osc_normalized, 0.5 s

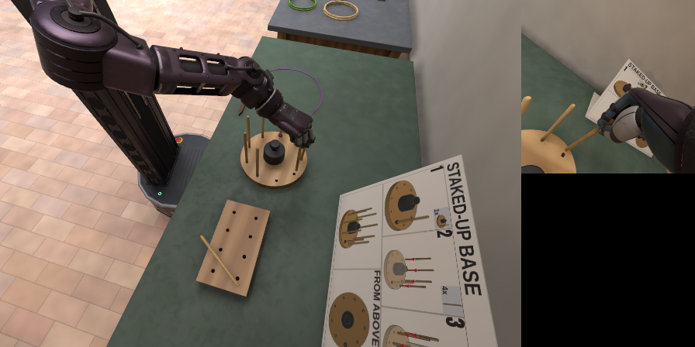R 582 -332 172, 25 -7 -97, 92 -30 26, 0, tips 11 32 104, 20 39 104, 5 47 105, -8 34 51, -18 34 47. Base. Camera 518 -707 628, -5 51 -86, 99 11 1

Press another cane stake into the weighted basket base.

[-0.016, -0.012, -0.053, 0.000, 0.000, 0.000, 1.00, 0.000, 0.000, 0.000, 0.000, 0.000, 0.000, 0.000, 0.000, 0.000, 0.000, 0.000, 0.000, 0.000, 0.000, 0.000, 0.000, 0.000, 0.000]
